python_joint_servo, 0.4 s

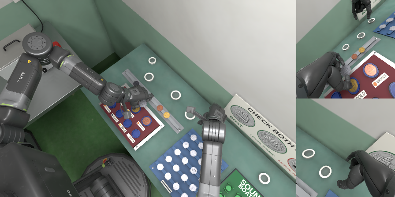R joints 71 29 -68 72 60 -56 37, 644 -113 81, -4 24 -97, 99 16 0, 48, tips 15 4 124, 15 90 124, 6 43 74, -10 40 66, -21 39 59. L joints 97 42 -115 116 43 -55 84, 477 122 58, 0 -4 -100, -98 19 -1, 21, tips 17 -22 106, 17 -71 108, 6 -44 67, -10 -41 59, -22 -41 53. Torso joints 280. Base. Camera 337 -203 911, 19 35 -92, 76 -64 -9
right.servo_j([1.246, 0.508, -1.190, 1.263, 1.045, -0.975, 0.641])
right.gripper.move(0.048)
right.move_thumb(0.015, 0.004, 0.124)
right.move_index(0.015, 0.090, 0.124)
right.move_middle(0.006, 0.043, 0.074)
right.move_ring(-0.010, 0.040, 0.066)
right.move_little(-0.021, 0.039, 0.059)
left.servo_j([1.700, 0.737, -2.011, 2.022, 0.750, -0.964, 1.464])
left.gripper.move(0.021)
left.move_thumb(0.017, -0.022, 0.106)
left.move_index(0.017, -0.071, 0.108)
left.move_middle(0.006, -0.044, 0.067)
left.move_ring(-0.010, -0.041, 0.059)
left.move_little(-0.022, -0.041, 0.053)
torso.move(0.280)
base.move(0.000, 0.000, 0.000)

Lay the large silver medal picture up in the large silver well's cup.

right.servo_j([1.250, 0.509, -1.189, 1.265, 1.046, -0.978, 0.641])
right.move_thumb(0.015, 0.004, 0.123)
left.servo_j([1.728, 1.041, -2.104, 2.124, 0.705, -0.818, 1.325])
left.gripper.move(0.017)
left.move_thumb(0.017, -0.023, 0.105)
left.move_index(0.017, -0.067, 0.107)
left.move_ring(-0.010, -0.041, 0.060)
left.move_little(-0.021, -0.041, 0.053)
torso.move(0.279)
